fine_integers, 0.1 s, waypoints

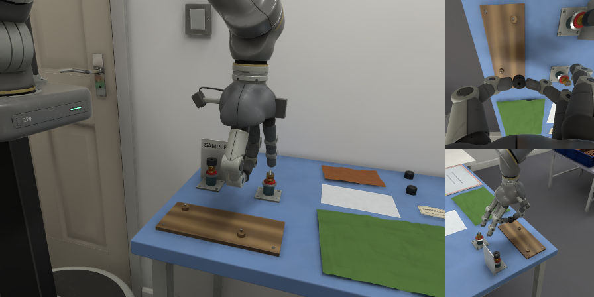R 612 39 95, 1 0 -100, 1 100 0, 21, tips 0 -25 158, 30 105 171, 0 20 160, -30 105 171. Camera 745 -451 326, -32 89 -33, 93 35 4
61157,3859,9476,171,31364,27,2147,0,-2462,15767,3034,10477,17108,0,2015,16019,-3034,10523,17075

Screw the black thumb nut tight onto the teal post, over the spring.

63147,13075,9869,-5481,30955,-17,590,0,-2050,15558,3034,9606,17536,0,1305,15716,-3034,9717,17515
